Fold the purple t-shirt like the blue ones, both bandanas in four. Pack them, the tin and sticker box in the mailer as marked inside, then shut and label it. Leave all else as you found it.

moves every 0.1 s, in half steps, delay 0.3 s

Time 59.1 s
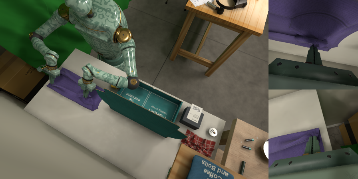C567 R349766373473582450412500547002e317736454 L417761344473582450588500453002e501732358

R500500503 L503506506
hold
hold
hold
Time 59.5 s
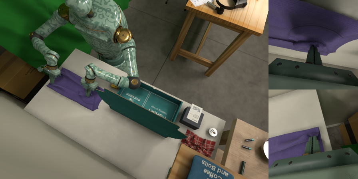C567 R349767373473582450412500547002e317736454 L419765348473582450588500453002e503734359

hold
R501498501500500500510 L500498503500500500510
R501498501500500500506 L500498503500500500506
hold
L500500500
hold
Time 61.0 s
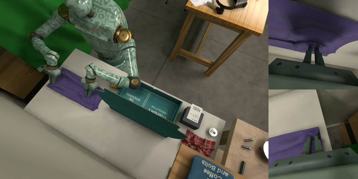C567 R349767373473582450412500548018e317736454 L419766348473582449588500453018e504734360

R500496503 L500494503
R500488503 L502490504501500499500
R502480504501500499500 L502484504504500498500
R503474503503500497500 L502478504504502498500
R503474500507500496500 L500478503506502497500e491488495
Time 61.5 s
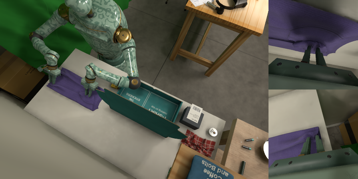C567 R349767374473582450412500547018e317736454 L419765348473582450588500453018e503734359

R501480499511500494500 L496482502511500494500e483486492
R498484493515500493500 L489484495515500493500e476480491
R495484487517500491500 L483486489517500491500e471480489
R492486482515500490500 L480490483517500491500
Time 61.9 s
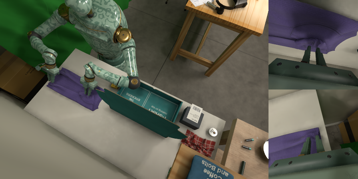C567 R350762374475585453412500547018e316733453 L419761349474585454588500452018e503731358

R488492478514500491500 L474492478515500493500
R488494478511500494500 L475494479511500494500
R491496483510500496500 L483496483507500496500
R496498490 L488498489506500497500
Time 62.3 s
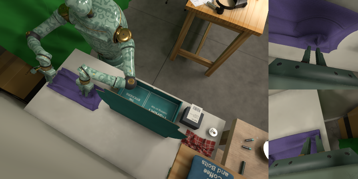C567 R348759371481591464412501547018e317728448 L415759346480592465588500452018e496727356

hold
R500498500500500500500
hold
hold
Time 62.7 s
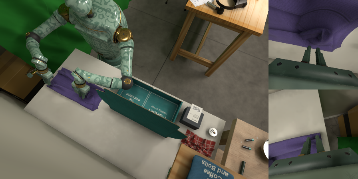C567 R347759367484594470412500547018e319726444 L411758343484594471588500452018e490726355

R499506499501500499500 L500506500501500499500
R497514497504500498503 L499516499504500498505
R497524497508502497500 L497524497507500496500
R499528499510500496504 L497528497508498494504
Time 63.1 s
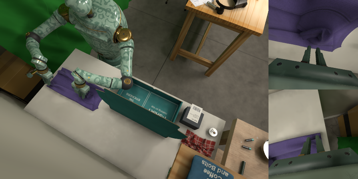C567 R347759367484594470412500547018e319726444 L411758343484594470588500452018e490726355

R500528500511500494500 L499528501511498494500
R500524503511500494500 L502524504511500494500
R503516506510500496500 L504516507510500496500
R504508510507500496500 L507510513507500496500
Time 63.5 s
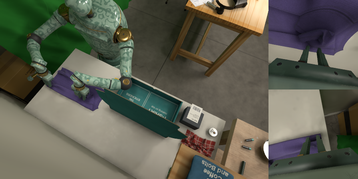C567 R346764366487596476412500548022e320728443 L410764342487596476588500453027e489728356

R507504515506500497500 L512506522506500497500
R512504520504500498500 L515502531504500498500
R512500520 L518500531
R510500518 L516500529501500499500
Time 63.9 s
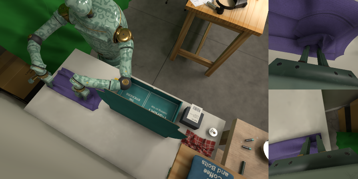C567 R346768368491598483412500548022e321729442 L411768344491598483588500453027e488729356

R509500517 L515500528
R509500517501500499500 L515498528
R509498517 L516498529
R510498518 L516500529
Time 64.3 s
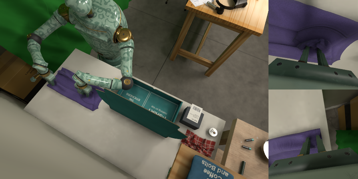C567 R349768372491598484412500547022e320729443 L415768350492598484588500453027e491728356

R509498517 L516500529
R509500517 L515498528
R509500517 L515498525
R509500517 L515500525
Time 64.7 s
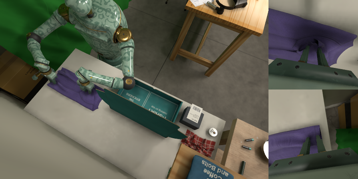C567 R351769376492598485412500547022e319728445 L419768357492598484588500453027e495727356

R507498515 L513500524
R507496515 L512498522
R509492514 L513492521
R507486513 L512486520
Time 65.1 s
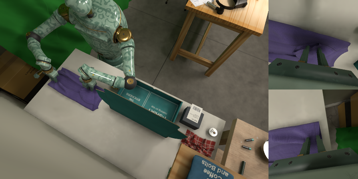C567 R353769379492598485412500547022e318728447 L422768362492598484588500453027e496726356

R507480513 L510480518e503490500
R506474511 L510476518
R506470511 L509472514
R506470511e496486499 L507472513
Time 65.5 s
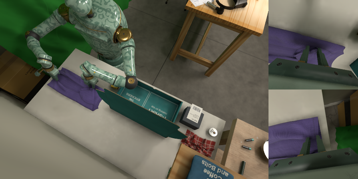C567 R354767381492598485412500547022e317727448 L424766366492598484588500453027e498724356

R504476507 L506478511
R503484506 L504484507
L503490503
R501496501
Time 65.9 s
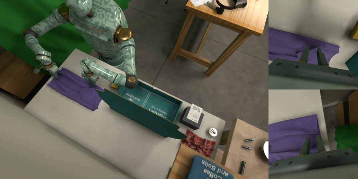C567 R355761384492598485412500547022e316723448 L426761369492598484588500453027e498720355

hold
hold
R500498497 L500500503500494500500
R501498493 L500498503501488501500
R504496490 L499496501503480503500
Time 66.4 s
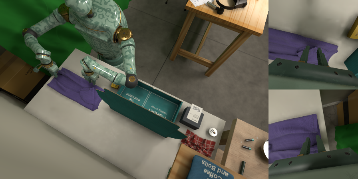C567 R356759384492598485412500547022e315721448 L426759370492598484588500453027e498718355

R507496487501500499500 L497496503503472503500
R507496484 L497496506503468503500
R505496483 L497496506503466503500
R505496483501500499500 L499496504503466506500
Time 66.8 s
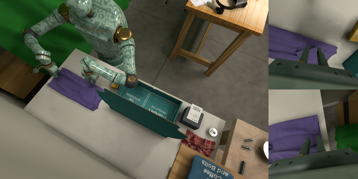C567 R356759383492598485412500547022e316721446 L426759370492599485592501461027e498717354

R508496483 L499496504504466504500
R508496483 L497496503503466503500
R508496483501500501500 L496496504503466503500
R507496484503500500500 L497496506503466503500
